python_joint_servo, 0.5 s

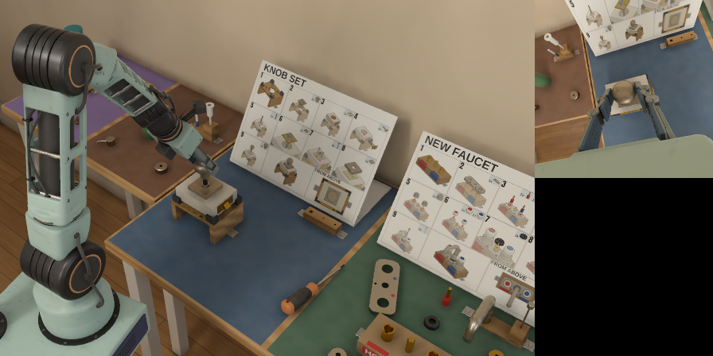R joints 8 9 15 132 -48 15 -117, 502 3 994, 49 -11 -86, -23 -97 -1, 48. Torso joints 358. Base. Camera -475 -615 1963, 68 31 -66, 42 -91 1
arm.servo_j([0.142, 0.151, 0.255, 2.306, -0.832, 0.265, -2.047])
arm.gripper.move(0.048)
torso.move(0.358)
base.move(0.000, 0.000, 0.000)

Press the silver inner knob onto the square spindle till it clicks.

arm.servo_j([0.101, 0.178, 0.215, 2.314, -0.919, 0.247, -1.956])
arm.gripper.move(0.039)
